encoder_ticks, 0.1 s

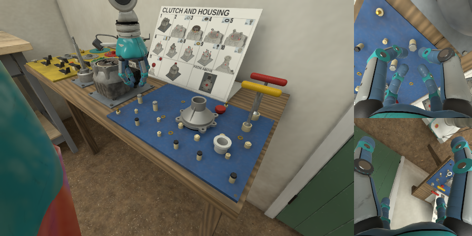R joints 121 70 -77 96 127 -109 -32, 383 -249 1301, 0 0 -100, 0 100 0, 126, tips 0 -73 123, 72 0 123, 0 72 123, -72 0 123. L joints 67 95 -95 111 -90 57 126, 352 482 886, 0 1 -100, -9 100 1, 26, tips 0 20 123, 19 0 123, 0 -19 123, -20 0 123. Torso joints 482. Base. Head 47 37. Camera 135 64 1089, 54 58 -61, 73 -68 0
3428,2847,1166,3137,3488,806,1680,126,0,-73,123,72,0,123,0,72,123,-72,0,123,2809,3124,969,3316,1022,2692,3477,26,0,20,123,19,0,123,0,-19,123,-20,0,123,482,0,0,2048,2585,2474

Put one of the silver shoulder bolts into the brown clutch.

3428,2847,1166,3137,3488,806,1680,126,0,-73,123,72,0,123,0,72,123,-72,0,123,2802,3119,967,3313,1014,2685,3513,26,0,20,123,20,0,123,0,-20,123,-20,0,123,482,0,0,2048,2584,2473
